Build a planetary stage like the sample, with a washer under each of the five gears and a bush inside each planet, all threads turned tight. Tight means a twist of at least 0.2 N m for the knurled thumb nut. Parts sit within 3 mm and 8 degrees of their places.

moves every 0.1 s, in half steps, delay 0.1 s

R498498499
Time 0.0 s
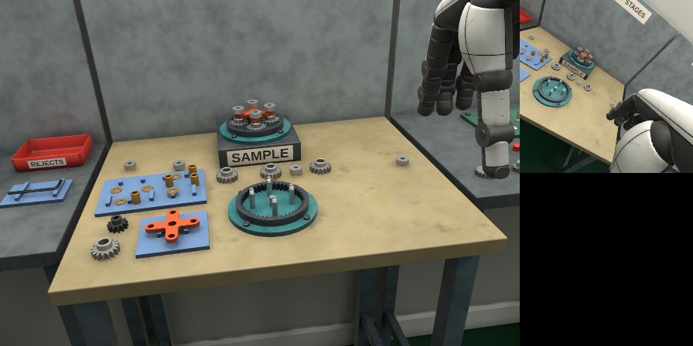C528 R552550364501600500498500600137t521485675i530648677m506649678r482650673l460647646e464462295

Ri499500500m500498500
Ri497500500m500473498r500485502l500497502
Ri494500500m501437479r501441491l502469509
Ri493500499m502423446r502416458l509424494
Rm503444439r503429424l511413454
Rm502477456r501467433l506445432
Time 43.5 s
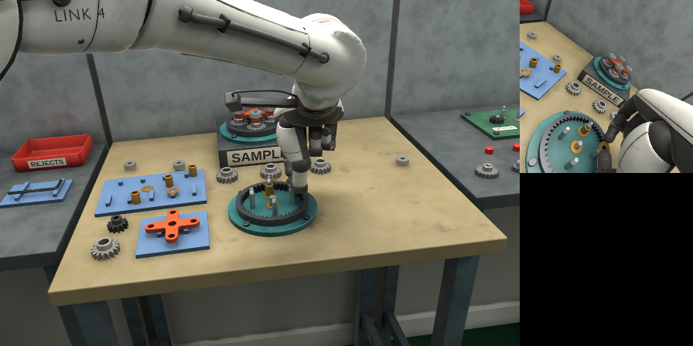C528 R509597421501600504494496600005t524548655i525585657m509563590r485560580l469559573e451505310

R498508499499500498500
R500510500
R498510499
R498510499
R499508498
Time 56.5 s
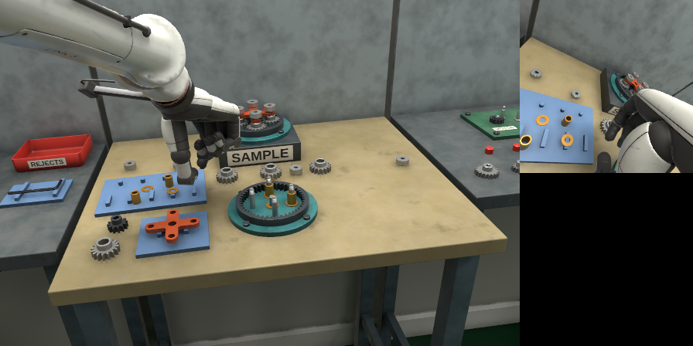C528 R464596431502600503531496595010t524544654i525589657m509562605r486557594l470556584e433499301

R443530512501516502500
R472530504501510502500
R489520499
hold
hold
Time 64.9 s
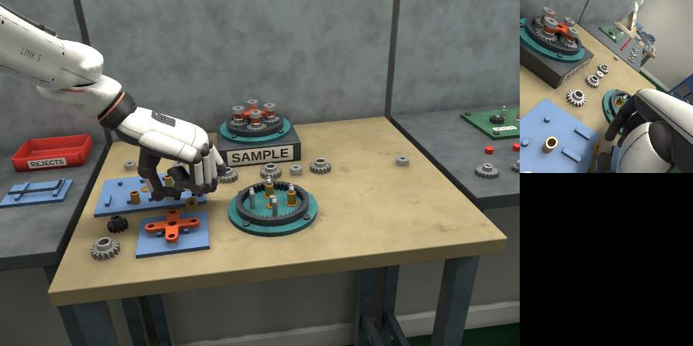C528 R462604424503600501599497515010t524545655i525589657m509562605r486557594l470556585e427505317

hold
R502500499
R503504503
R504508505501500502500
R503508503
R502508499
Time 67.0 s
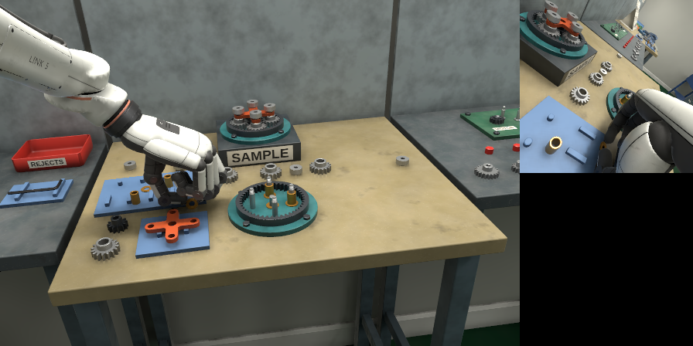C528 R462608425502600501599497515000t525551654i526583656m509562602r486557591l470556582e427505319

R537450484500502500500t500503499i500498499m500500496r500501496l500501497
R558454476500504500500t499500502i499500502m499500506r500500505l500499504
R543472482t500502502i500498502
R514492492t499503501i500497501
Rt500504500i501495500
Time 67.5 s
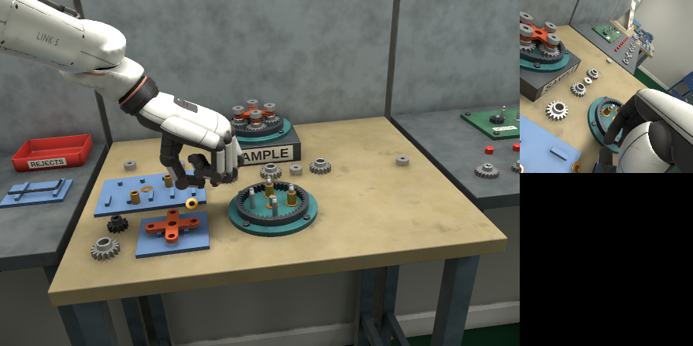C528 R471598422502600501599498514000t525554655i526581657m509561605r486557593l470555584e429503314

R499498498500500500500t500497500i500502500
Rt500491500i499508500
Rt500489500i498510500
Rt500492500
hold
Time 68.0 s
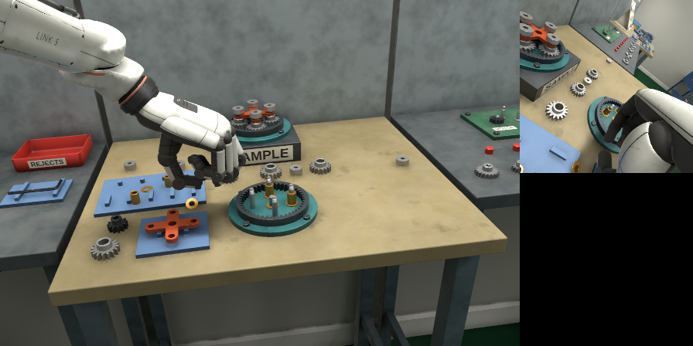C528 R471598422502600501599498514006t524547655i525587657m509562606r486557594l470555585e429503314

hold
hold
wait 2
R492504500513498501500
R479514500527496501500
R472520497536494503500
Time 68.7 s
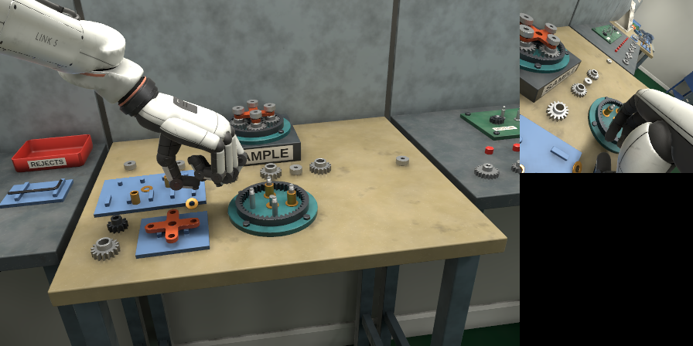C528 R471599422502600504599497514010t524544655i525588657m509562606r486557594l470555585e429503312

R470522498536494503500
R471524500536496503500
R473524499534496503500i501501500
R483516498524496504500
R493506498
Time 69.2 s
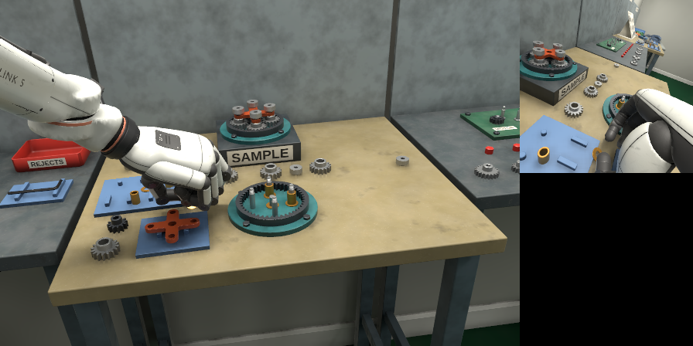C528 R463605424499593536598494517010t524544655i525589657m509562606r486557594l470555585e427499300

R499500498i499500500
hold
hold
R499490498499500502500
R499482498496498507500
R499484498494496516500
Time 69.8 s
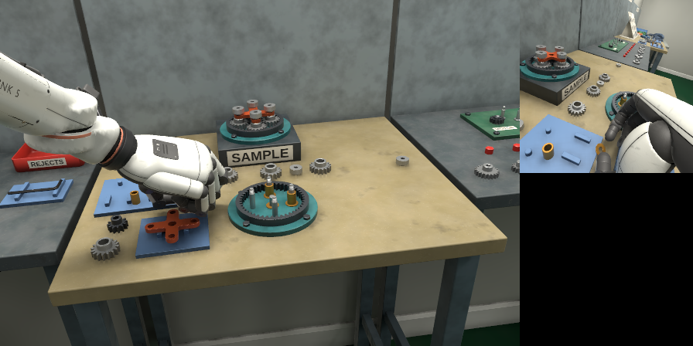C528 R462605424497592540598495518010t524544655i525589657m508562606r486557594l470555585e427499299

R499494498492496523500
R499500498494496516500
hold
hold
R499498498503504495500
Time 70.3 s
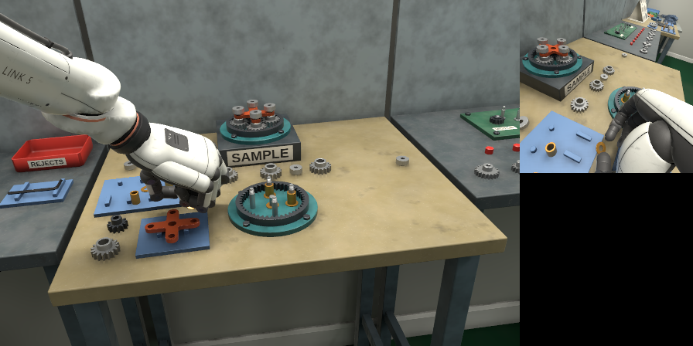C528 R461603424484592535597509521010t524544655i525589657m508562606r486557594l470555585e428498298

R499498498506508490500
R497498497508508485500
R496500499510510483500
R496502501508506490500
R500502500503502497500
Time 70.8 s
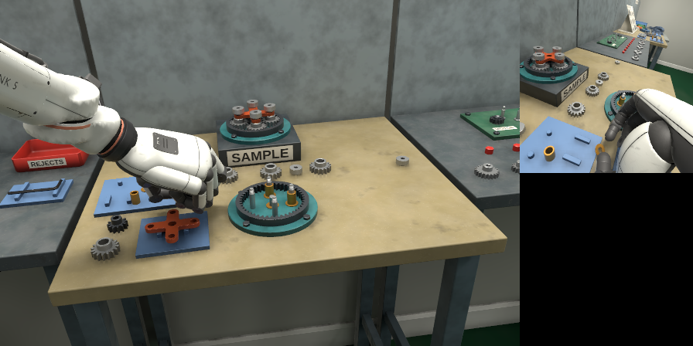C528 R461603424496591541599498515010t524544655i525589657m508562606r486557594l470555585e427498298

hold
hold
hold
R501502502501500502500
R503506503501500504500
R504508505503498503500
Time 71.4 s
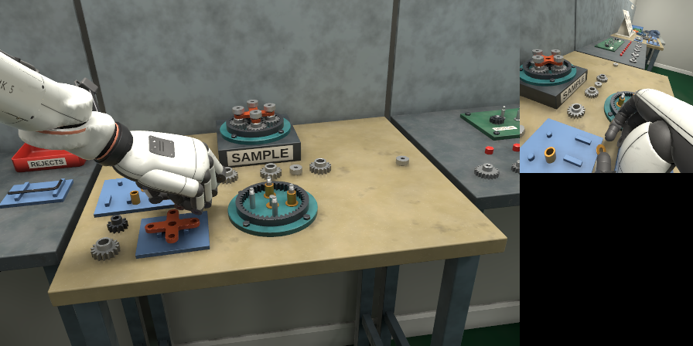C528 R461604425497591542599497514010t524544655i525589657m508562606r486557594l470555585e427499299

R503508503
R502508499
R501508498
R499508498
hold
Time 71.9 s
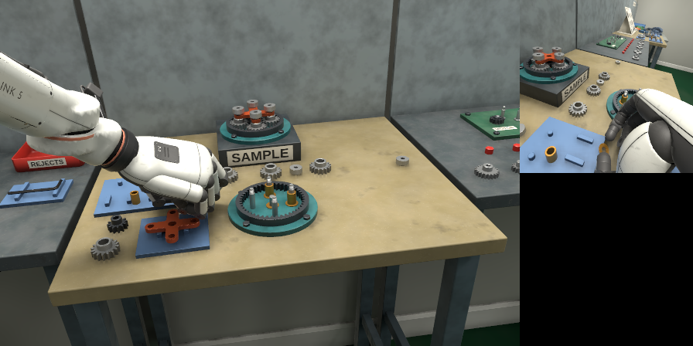C528 R461606426495590543599498515010t524544655i525589657m508562606r486557594l470555585e428499300

hold
hold
Rt500505500i501494500
hold
Ri501494500
Rt500503500i500494499
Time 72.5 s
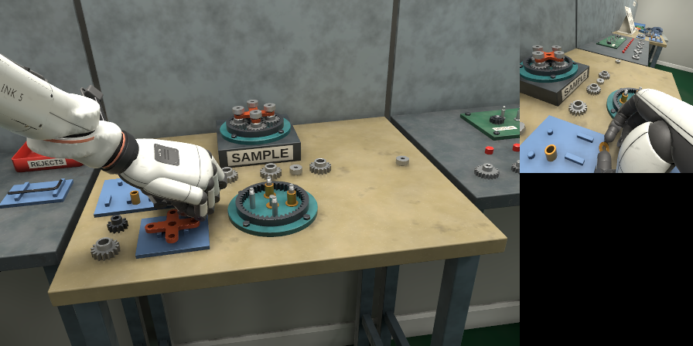C528 R461607426495590543599498515004t525548655i526584657m508561606r486557594l470555585e428499300

Ri500494500
Rt500503500i500494500
Rt500504500i501495500
Rt500504500i501494499
Rt500504500
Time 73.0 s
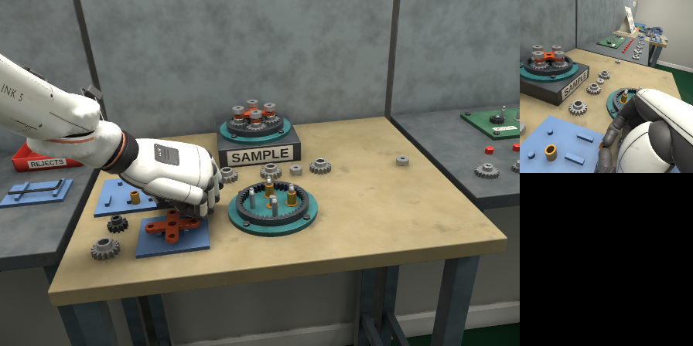C528 R461607426495590543599498515000t525552655i526578658m509561605r486557594l470555585e428499300

Rt500504500
R503490497498502501500t500504500
R507472496496502501500t500501500
R523460492489502499500t500502498i500497498m500500498r500500498l500501499
R548456485482504497500m500500496r500500496l501501497
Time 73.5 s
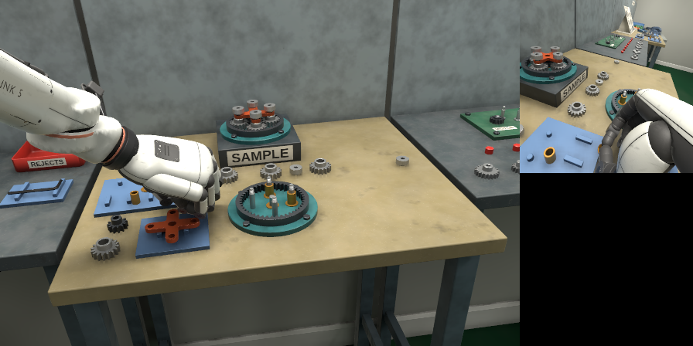C528 R462605425495591542599498514000t524556655i527575657m509561605r486557594l470555585e428499299

R568462477479504498500i500497499m500500495r500500496l501501496
R579470472476504496500m500500496r500500496l501501496
R583474471474506495500m500500496r500501496l500501497
R583478471474506495500i501498499m500501497
R583484471476506494500l500500498
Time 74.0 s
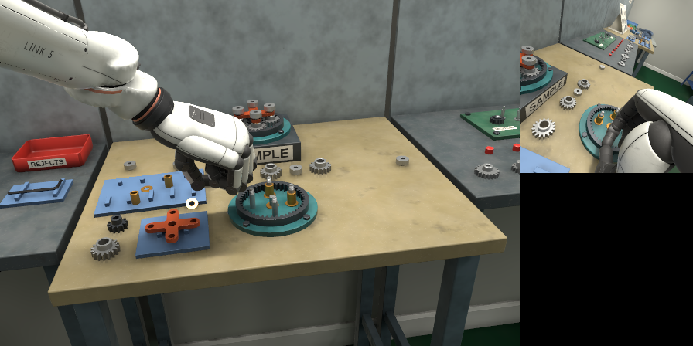C528 R480595418500597523599498510000t524556654i527573657m509562600r486557588l470557580e430499300

R579490472476504494500m499500499r500501499
R568500475478504496500m500500499
R545516483484504496500
R525522491491502496500
Rt500502499
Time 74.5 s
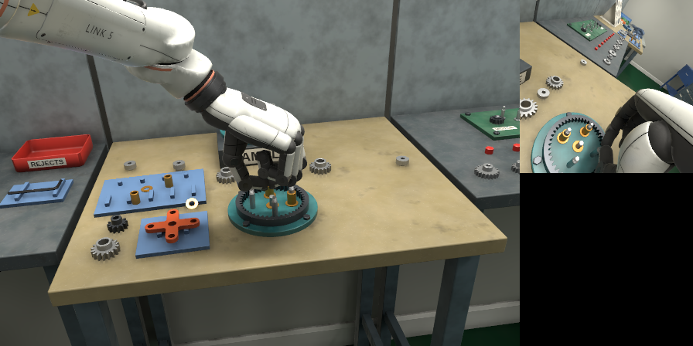C528 R499595410503600502600497507000t524556654i527573657m509562597r486558586l470557578e435501307

R501502498i500499499
hold
hold
Rt500501499i500500499l501500500
Rt500496500i499506500m500500503r499499503l501500502
Rt500490501i499513500m500499507r500499506l500500504
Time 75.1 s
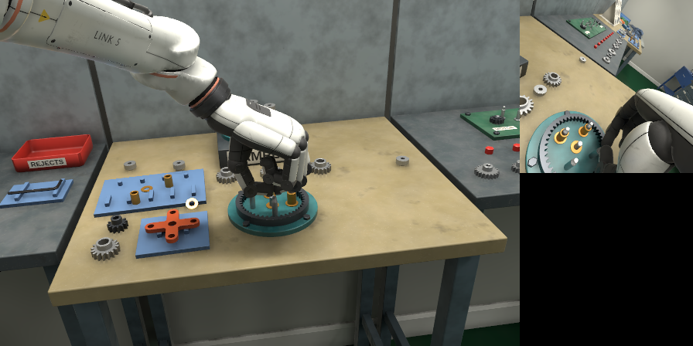C528 R501597410504600501600496507000t524556654i527574656m509562597r486558586l470557578e435502309

Rt500488501i498514501m500500507r500499507l500500504
Rm500499505r500500503
Rt500496500m500500502r500500502l500500502
Rm500500501l500499502
hold
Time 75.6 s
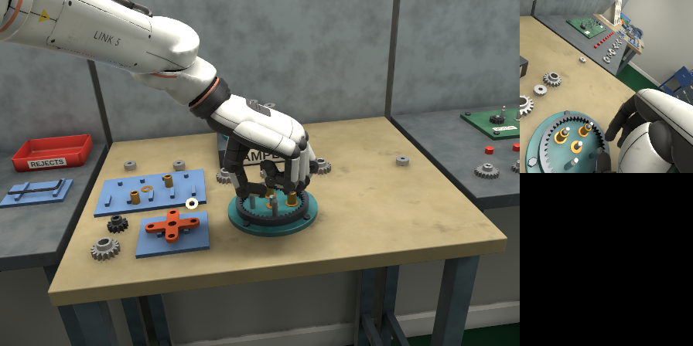C528 R501597410504600501600496507011t524543655i525589657m509562605r486557594l469556584e435502309

hold
Rt500501500
R492492500l501500501
R475482507
R452480515
R426490525500498500500
R411502531
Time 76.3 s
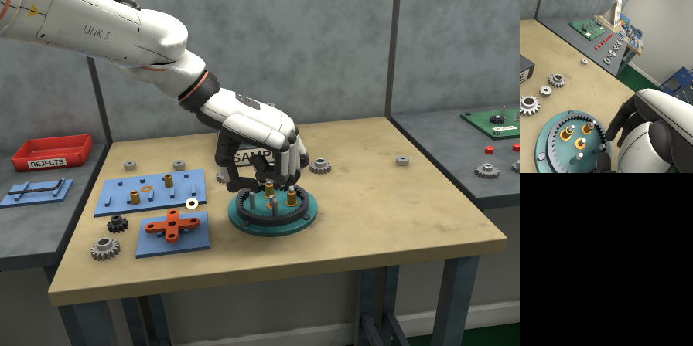C528 R495594412504600501600496507010t524544655i525589657m509562605r486557594l470556585e434501308

R401510533498496501500
R405516530499496502500
R405522530
R422524526501498502500
R445530517501496502500
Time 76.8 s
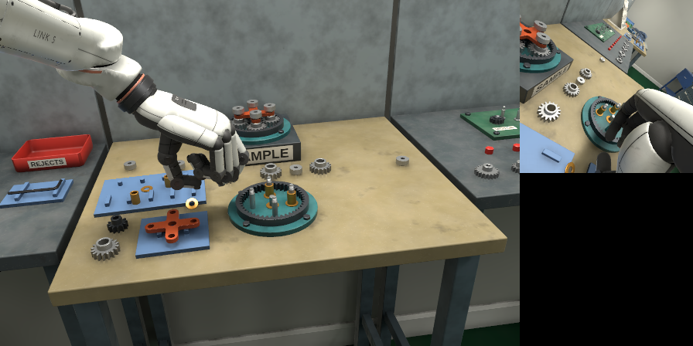C528 R470597420504600500599496509010t524544655i525589657m509562605r486557594l470556585e429503314

R471526508
R488514501
hold
hold
hold
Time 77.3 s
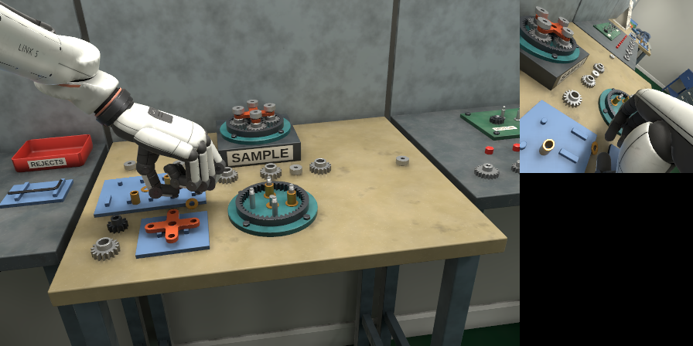C528 R461602423504600501599496511010t524544655i525589657m509562605r486557594l470556585e427504317

R504502499513498503500
R505508496528496505500
R505512495535494505500
R503512495532494504500
R501506496519496503500
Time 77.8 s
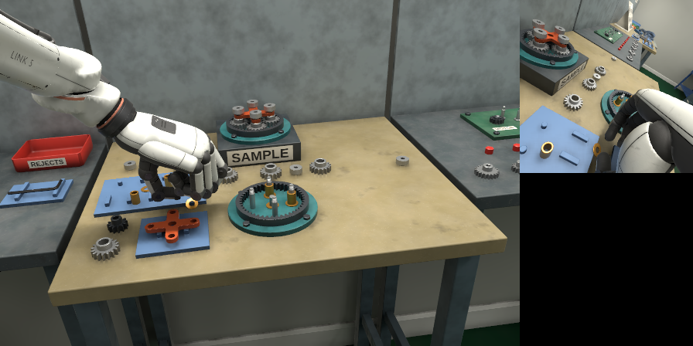C528 R462604424501599517599497513010t524544655i525589657m509562605r486557594l470556585e427501309

hold
hold
hold
hold
R499494498502506499500
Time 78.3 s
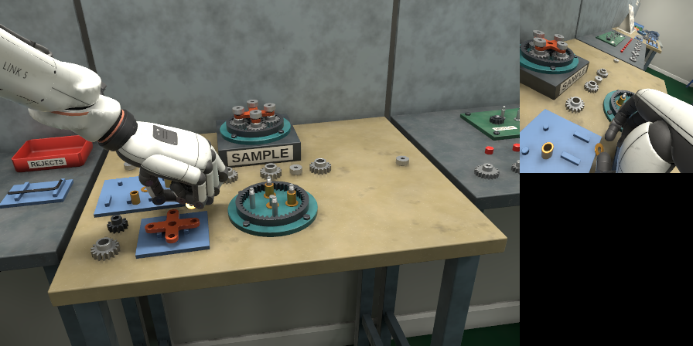C528 R462605424499597525599497515010t524544655i525589657m509562605r486557594l470556585e427500305

R499490498506512498500
R495492497508520498500
R493496498512530499500
R492500500514534498500
R494500500512532499500
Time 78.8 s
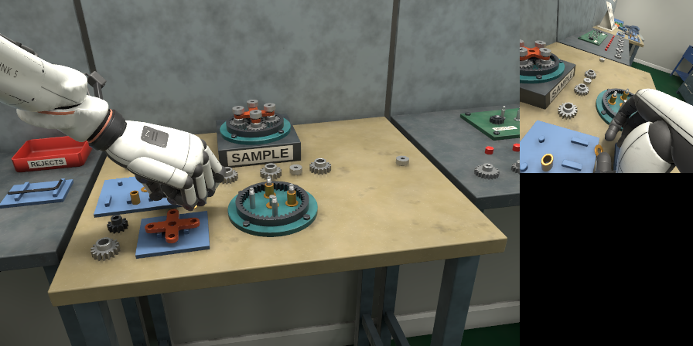C528 R461604424505594532600496496010t524544655i525589657m509562605r486557594l470556585e426501307

R496500499506520498500
hold
R499498498500500500500
hold
hold
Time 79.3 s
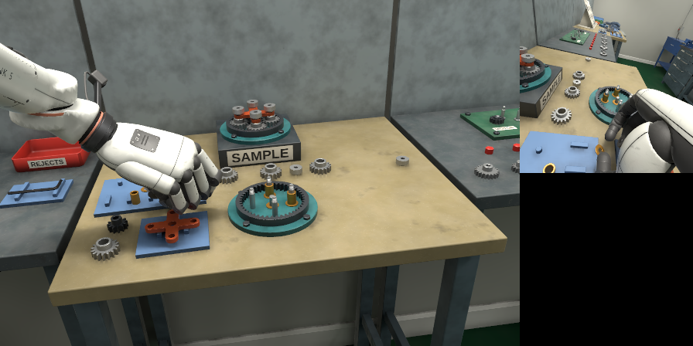C528 R461604425510593535598495483010t524544655i525589657m509562605r486557594l470556585e425502310

R504502501501498504500
R507506504500498506500
R507506504500498508500
R505508503
R502508499
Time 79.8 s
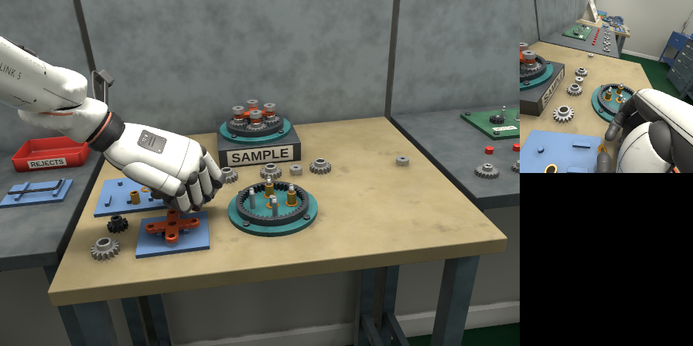C528 R461605426506593536599500485010t524544655i525589657m509562605r486557594l470556585e426502311

R499510498
R499506498
R501504498
hold
hold
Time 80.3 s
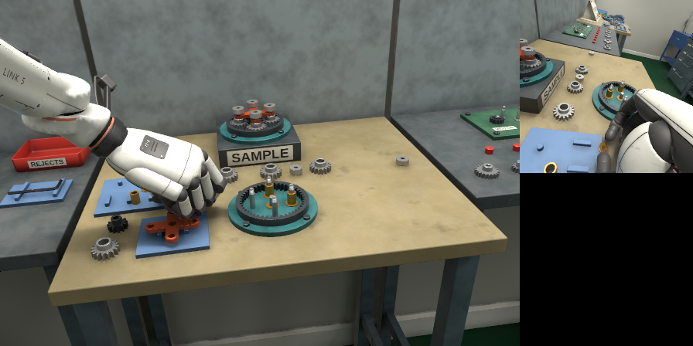C528 R462607426506593536599500485010t524544655i525589657m509562605r486557594l470556585e426502311

R499498498
hold
Rt500504500i500496500
Rt500505500i500495500
Ri500495500
Rt500503500i501495500
Rt500502500i501495500
Rt500503500i501495500
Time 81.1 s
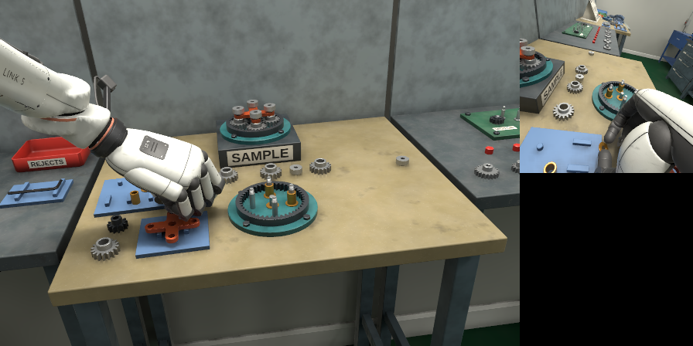C528 R461607426506593536599500485003t524549655i525584657m509562605r486557594l470556585e426502311

Rt500504499i500495499
Ri500495499
Rt500504500i500495500
Rt500503500
R501492498t500504500
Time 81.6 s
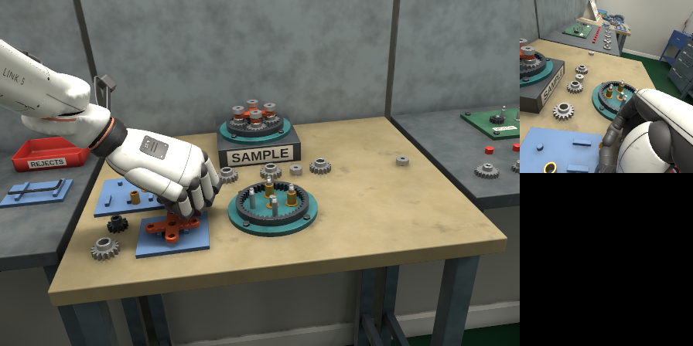C528 R461607426506593536599500485000t524554654i526577657m509562605r486557594l470556585e426502311

R505476496498498501500t500504500
R519460493492496500500t500500499i500499499
R543456484485492500500t500502499i501496498m500500499r500500499l500500499
R566460476483490498500m500500496r500500496l500500496
R581466471481488499500i501496498m500500495
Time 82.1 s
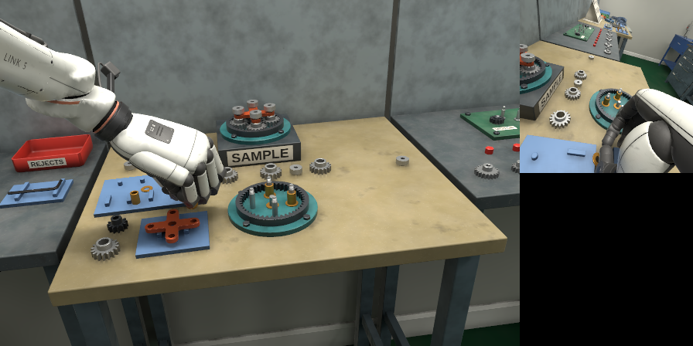C528 R468600423504596529599499489000t524557654i527575657m509561604r486557593l470556584e428501307

R587472468479488498500i500498499m500500495r500500496l501500496
R585476468479488498500m500500496r500501496l500501497
R583480469479488498500t500501499
R581488469481490497500r499501498
R572498474482492497500r499501499
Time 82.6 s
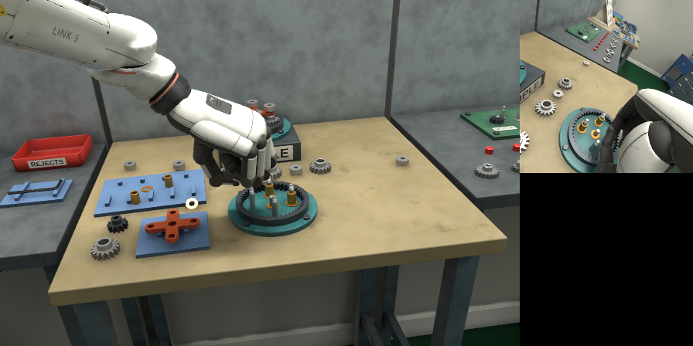C528 R489594415503599511600497501000t524557654i526574657m509562598r486558587l470557579e432501306

R549512482487492497500m500501499l501500499
R526522489491494498500
R509516493m500500499
R501504498
hold
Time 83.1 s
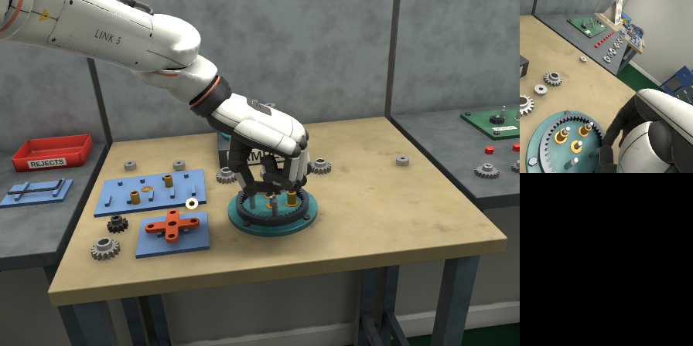C528 R501597410503600501600497507000t524556654i527574657m509562597r486558586l470557578e435502309

hold
Ri501499499
Rt501497500i500504499m500500503r500500502l501499502
Rt500491501i499512500m499500507r500498504l500500504
Rt500488502i498515500m499500508r500497505l500500504
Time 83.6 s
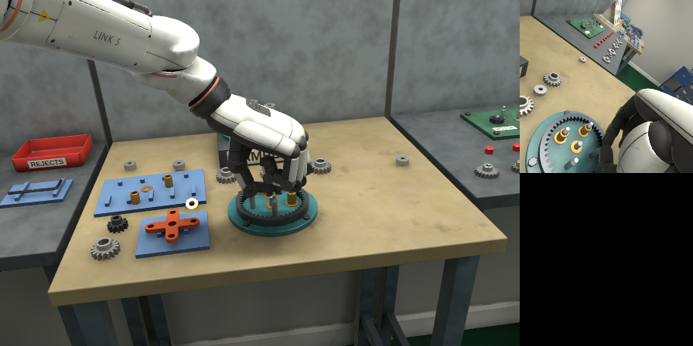C528 R501597410504600501600496507000t525555654i527576656m509562598r486558587l470556579e435502309

Rt500491500m500499505r500498504l500500502
Rm500500503r500500503l500500502
Rm500500501
Rr500501502l500499502
R494494500l501499501
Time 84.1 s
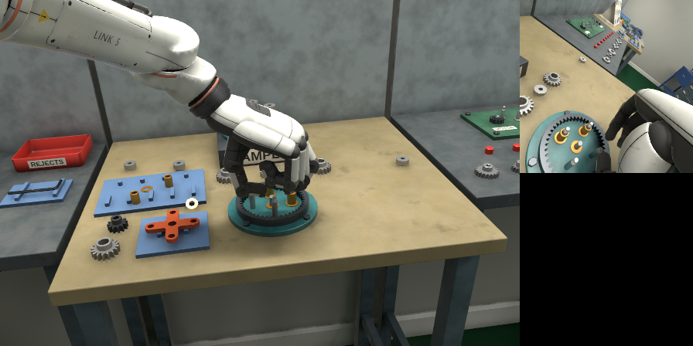C528 R501597410504600501600496507011t525544654i525590657m509562605r486556593l469556583e435502309

R479484506l501499501
R458480514
R434488522500498500500
R412500528500496500500
R403508531
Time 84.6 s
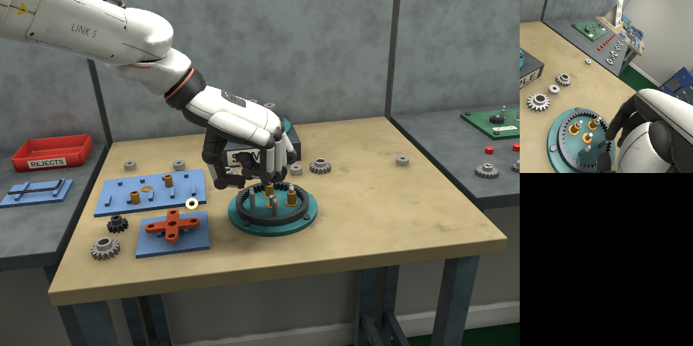C528 R489594414504600501600496508011t525544654i525590657m509562605r486557594l470555584e433502309

R403514531499498502500
R409520531499496502500
R416526527
R439528519
R465528510501498504500
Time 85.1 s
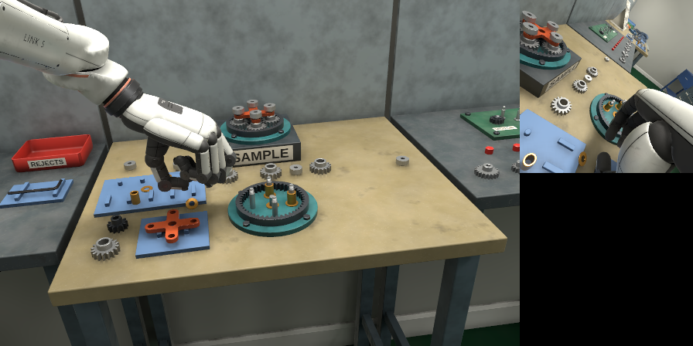C528 R463600423504600500599496510011t525544654i525590657m509562605r486557594l470555584e427504316

R487516504
hold
hold
hold
R503502497515496502500
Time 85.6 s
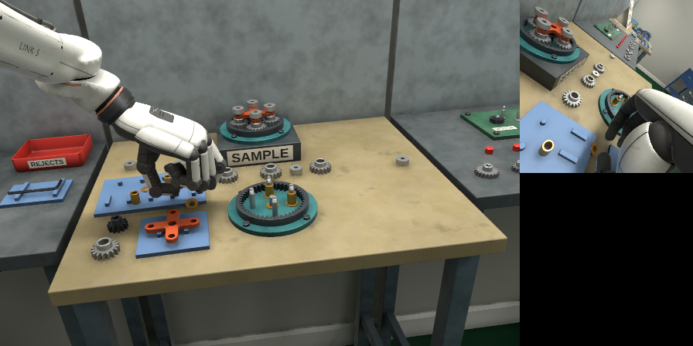C528 R461602423503600501599497511011t525544654i525590657m509562605r486557594l470555584e427504317

R505506495530494502500
R504508493536494504500
R503510495536492504500
R503510495536492504500
R502508493533494506500
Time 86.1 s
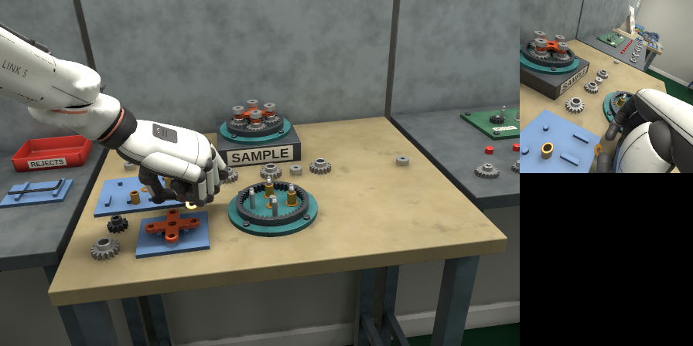C528 R462605424498595531599496517011t525544654i525590657m509562605r486557594l470555584e427500303

R500506494519496503500
hold
R500498500502500499500
hold
R501498498
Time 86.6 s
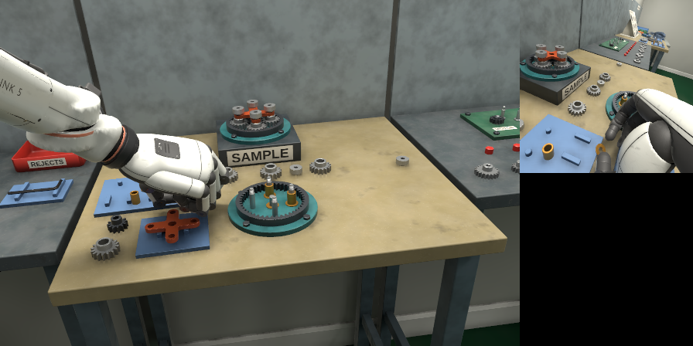C528 R462605424496592539598496518011t525544654i525590657m509562605r486557594l470555584e428499299

R499498498
R497492497499500502500
R493484498499498504500
R496486499499498504500
R498494499
hold
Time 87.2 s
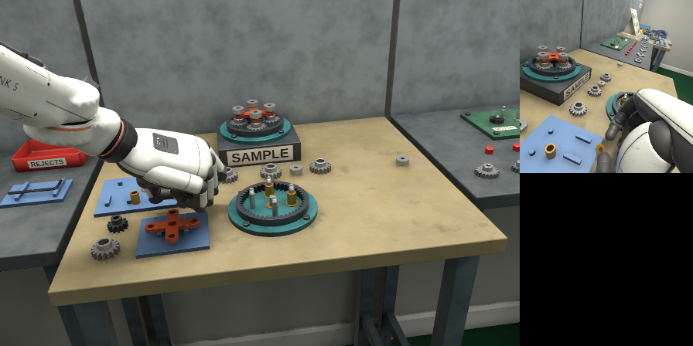C528 R461603424494592539598498519011t525544654i525590657m509562605r486557594l470555584e428498298

hold
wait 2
R502500499
R502502499
hold
hold
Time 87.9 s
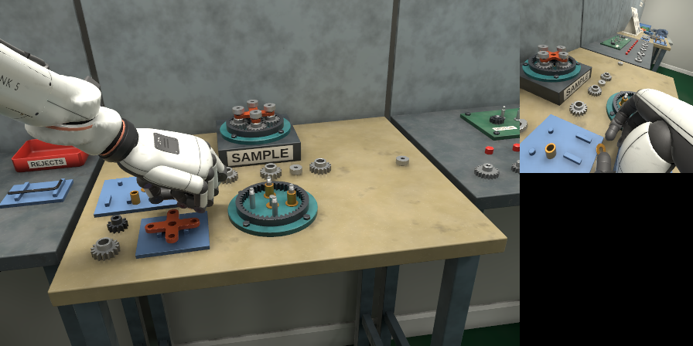C528 R461604424494592538598499519011t525544654i525590657m509562605r486557594l470555584e428498298

R501498498
hold
R502500499
R503504503502500501500
R504508505505500503500
R501508504505500503500
R500508500
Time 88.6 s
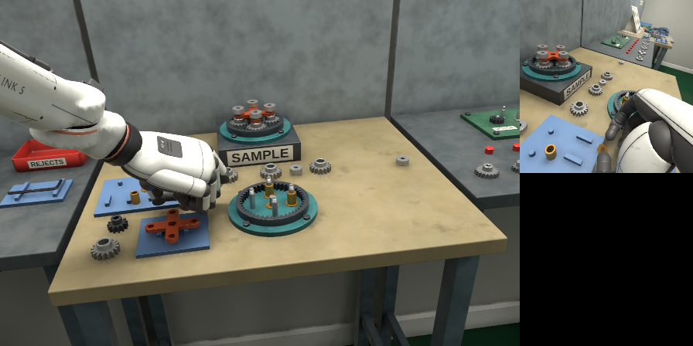C528 R461605425493591540598500519011t525544654i525590657m509562605r486557594l470555584e428499298

R500508500
R499508498
R499504498
hold
hold
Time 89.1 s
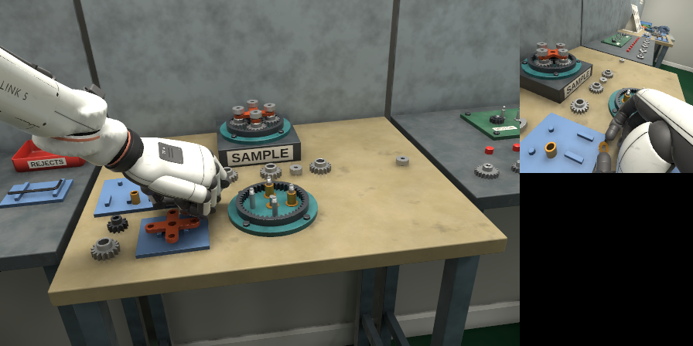C528 R461607425492591541598500519011t525544654i525590657m509562605r486557594l470555584e428499299

Rt500504500i500496500
hold
Rt500504500i500496500
Rt500503500i501496500
Ri501496500
Ri500496500
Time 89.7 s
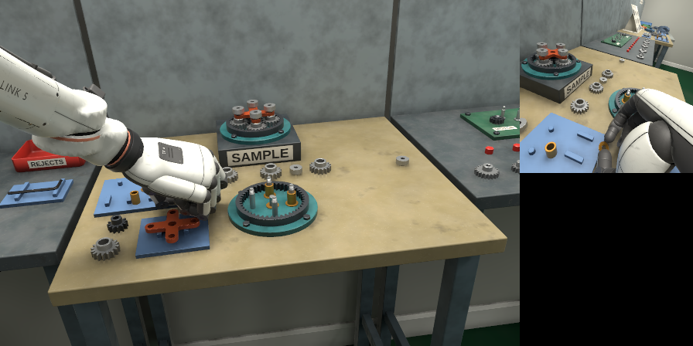C528 R461607425492591541598500519003t525549654i526585657m509562605r486557594l470555584e428499299

Rt500503500i500496500
Ri500496500
Rt500503500i501496500
Rt500503500i501495500
Rt499504500i500495500
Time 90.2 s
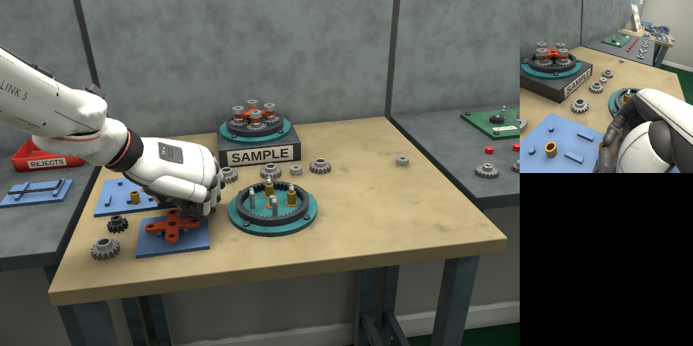C528 R461607425492591541598500519000t525553654i527579657m509562605r486557594l470555584e428499299

Rt500504500
Rt500504500
Rt500504500
R504490499t500500499i500498499
R508470498496502499500t500502498i501495497m500500498r500501498l500500498
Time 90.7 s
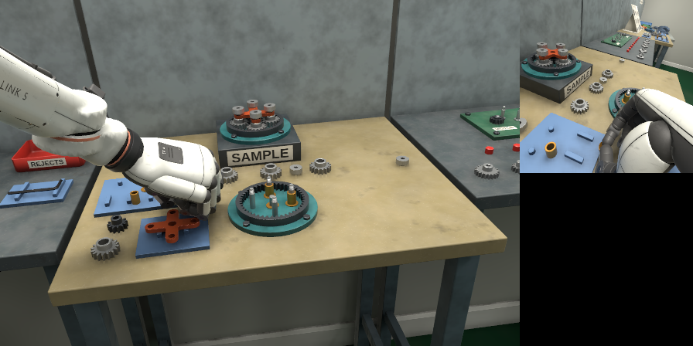C528 R461607425492591541598500519000t524558655i526576658m509561605r486557594l470555584e428499299

R523456492489504497500t500501499i501496498m500500496r500500496l501500496
R549452482482504497500t501504498i502495497m500500495r500500496
R572460474478506496500t501501500i501498499m500500495r500500496l501501496
R581468471476508494500m500500496r500500496
R583476471476508494500t500501500m500501497r500501497l500501498
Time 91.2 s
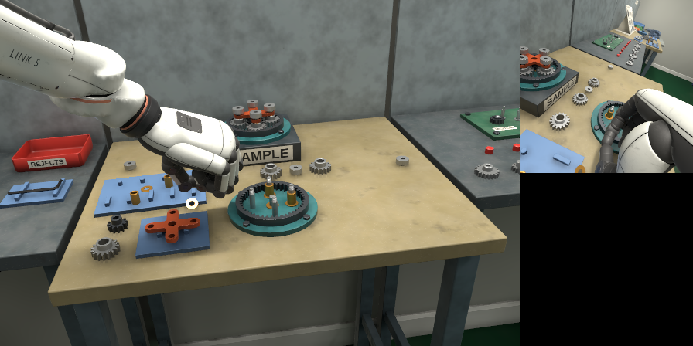C528 R474597420497596528599499515000t525557654i528574656m509561599r486557589l470556580e429498298

R585478470476508494500i500499499m500501498r500501498l500501499
R585484468476508494500r499502498
R581492471478508494500
R566504478481506493500
R541520484486504494500
